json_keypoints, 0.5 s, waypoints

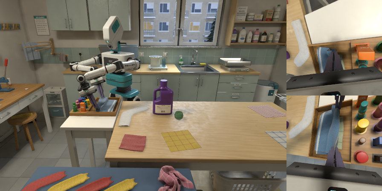R 368 85 75, 13 46 -88, 47 -81 -35, 4. L 548 206 67, -20 30 -94, 52 -78 -35, 4. Base. Camera 1385 1277 681, -76 -54 -37, -58 82 0
{"right": {"points": [352.6, 30.4, 180.5, 362.4, 95.2, 79.3, 373.9, 75.4, 70.7]}, "left": {"points": [571.8, 170.8, 178.8, 554.7, 196.7, 62.2, 541.9, 215.7, 70.9]}, "base": [0.0, 0.0, 0.000]}

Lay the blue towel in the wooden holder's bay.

{"right": {"points": [365.4, 12.6, 158.0, 375.6, 76.5, 56.4, 385.9, 58.8, 48.7]}, "left": {"points": [583.8, 152.9, 157.3, 566.1, 180.0, 41.2, 554.6, 197.1, 49.1]}, "base": [-0.1, 0.0, 0.000]}
